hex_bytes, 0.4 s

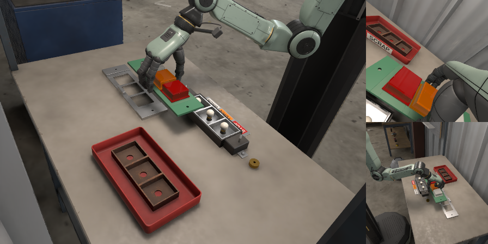R -7 511 773, -1 100 0, -82 0 -57, 87, tips 19 4 149, 31 109 150, 8 110 150, -13 51 68. Base. Camera 597, 7 65 75, 99 -10 0

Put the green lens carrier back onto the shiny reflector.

BCE60980480080080060A800800800800800800800800800800800800800800800
